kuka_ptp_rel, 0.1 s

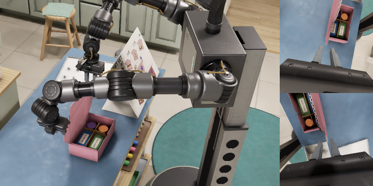R joints 113 7 -119 92 -59 20 -71, 567 -66 220, 2 6 -100, 92 -40 0, 24. L joints 101 11 -141 40 -50 68 -157, 692 218 203, -19 -40 -90, -91 40 1, 24. Torso joints 791. Base. Camera 575 1415 1365, -12 -77 -62, -99 10 7

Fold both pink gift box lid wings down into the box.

R: PTP_REL {A1 0.01, A2 -0.14, A3 0.01, A4 -0.23, A5 -0.02, A6 0.14, A7 -0.05}
L: PTP_REL {A1 0.09, A2 0.23, A3 0.34, A4 0.08, A5 -0.85, A6 -0.23, A7 -0.51}
